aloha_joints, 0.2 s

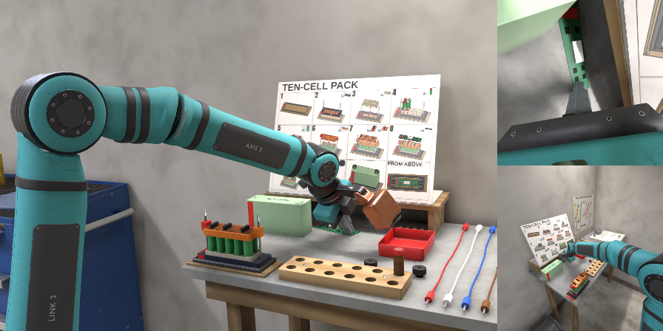R joints -14 5 107 13 33 70, 785 212 16, 52 26 -81, 74 34 58, 0. Base. Camera 140 -806 412, 36 91 -19, 92 -38 -7
[-0.248, 0.094, 1.868, 0.228, 0.581, 1.225, 0.00, 0.000, 0.000, 0.000]

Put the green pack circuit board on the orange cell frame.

[-0.231, 0.113, 1.810, 0.061, 0.792, 1.449, 0.00, 0.000, 0.000, 0.000]
